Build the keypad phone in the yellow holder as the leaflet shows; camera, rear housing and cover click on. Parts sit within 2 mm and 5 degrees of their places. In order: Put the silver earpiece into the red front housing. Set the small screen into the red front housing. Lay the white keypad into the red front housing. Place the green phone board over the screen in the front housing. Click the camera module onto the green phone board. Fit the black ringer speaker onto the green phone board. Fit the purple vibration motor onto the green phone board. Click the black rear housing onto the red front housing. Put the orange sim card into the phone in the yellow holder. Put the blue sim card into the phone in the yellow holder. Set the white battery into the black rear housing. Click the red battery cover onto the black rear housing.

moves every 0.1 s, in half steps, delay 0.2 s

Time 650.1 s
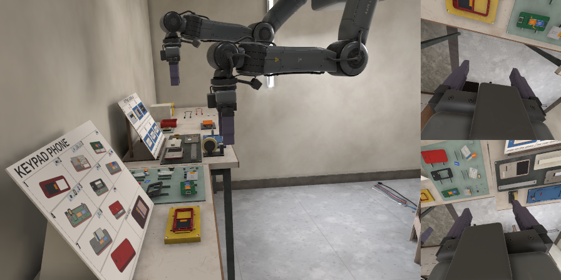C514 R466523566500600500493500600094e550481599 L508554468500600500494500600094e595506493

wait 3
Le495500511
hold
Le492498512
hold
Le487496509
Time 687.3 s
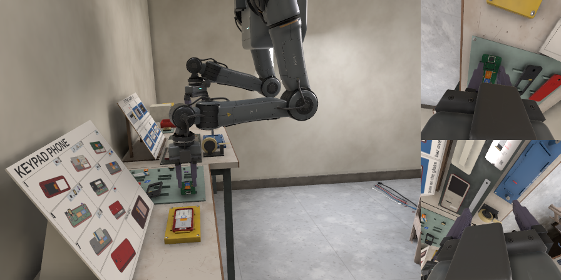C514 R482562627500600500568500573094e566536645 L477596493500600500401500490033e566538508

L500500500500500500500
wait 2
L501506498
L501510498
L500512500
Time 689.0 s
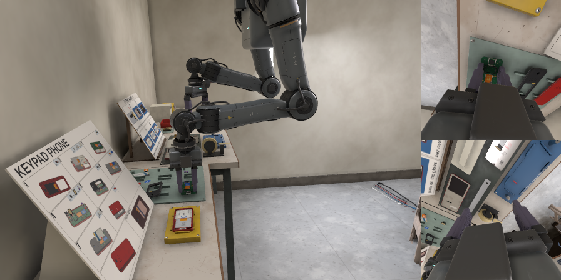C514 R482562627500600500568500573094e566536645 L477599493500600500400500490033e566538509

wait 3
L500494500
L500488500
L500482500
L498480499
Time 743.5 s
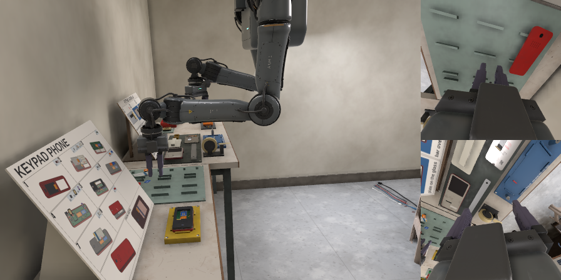C514 R482562626500600500568500573094e566536645 L449592514500600499400500492023e539540503

L453506601502498501500
L462512586
L474520561
L485522537500500500500
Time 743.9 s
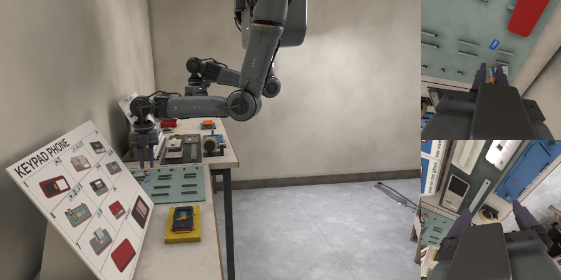C514 R482562627500600501568500573094e566536645 L437593538500600500401500490023e524537512

L495518515
L498510504
hold
hold
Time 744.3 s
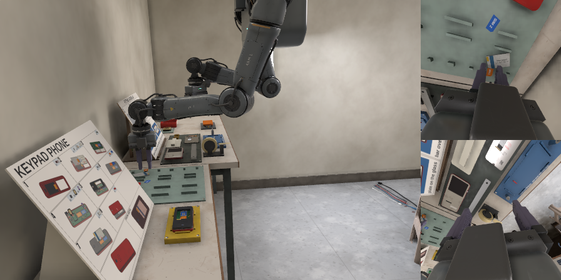C514 R482562627500600500568500573094e566536645 L435597545500600500401500490023e519535518

hold
L498506499
L498510499
L500510500
L500510500
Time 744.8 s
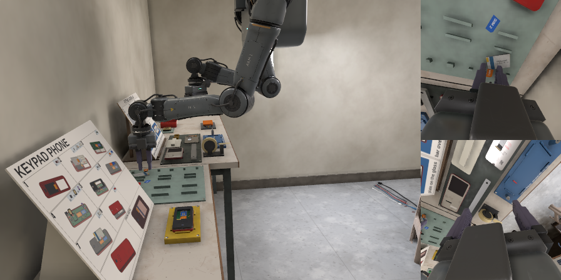C514 R482562627500600500568500573094e566536645 L435598545500600500401500490023e519535518

L500510500
L499506502
hold
L500500500
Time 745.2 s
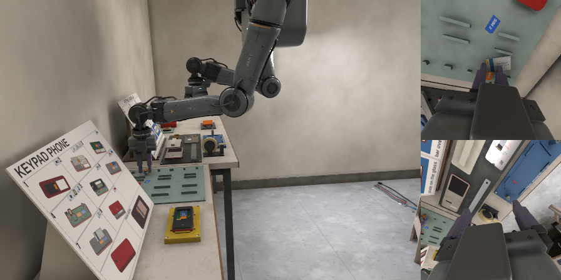C514 R482562627500600500568500573094e566536645 L434600545500600500401500490023e519535519

hold
hold
L500500500500500500489
hold
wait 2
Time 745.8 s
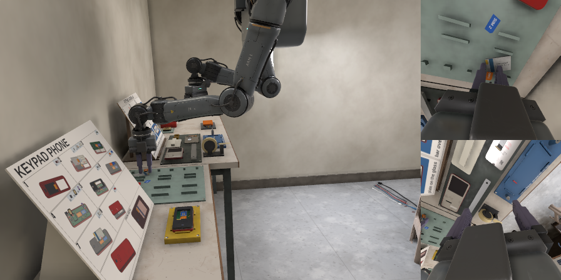C514 R482562627500600500568500573094e566536645 L434600545500600500401500490023e519535519

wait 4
L500494500
L500486500
L500480500
L501476498
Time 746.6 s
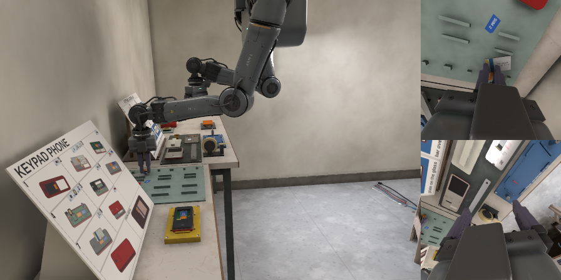C514 R482562627500600500568500573094e566536645 L434600545500600500401500490014e519535519

L506474487
L512476470
L524482445500502500500
L532488422
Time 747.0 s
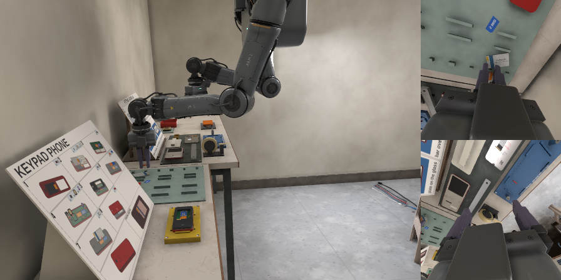C514 R482562627500600500568500573094e566536645 L435594544500600500401500490014e520535517

L542494400
L547496390500502500500e568514463
L550498384
L550500384
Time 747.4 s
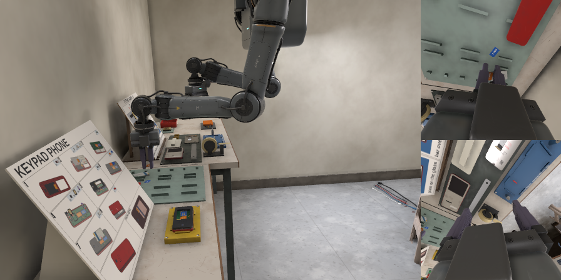C514 R482562627500600500568500573094e566536645 L441591528499600500400499491014e529538508

L547498385500502500500
L549498386
L549498386498502499500
L549498386496502498500
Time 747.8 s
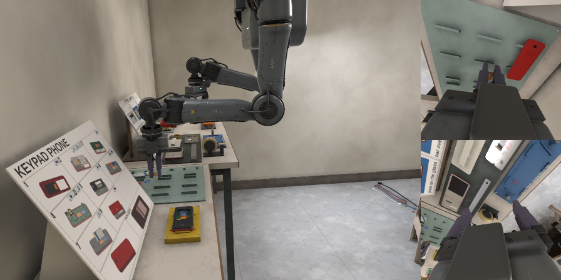C514 R482562627500600500568500573094e566536645 L452591502499600501400499492014e542540504

L549498381481502498500
L549496377466502497500
L548496373457502498500
L548496374454502499500
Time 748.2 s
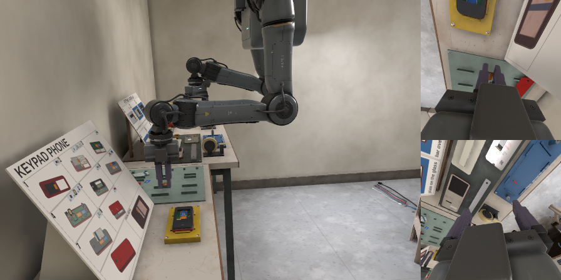C514 R482562627500600500568500573094e566536645 L463590477500600495400500494014e551540500

L544500388459502498500
L538504405466502497500
L525510432477500498500
L515516458485500500500
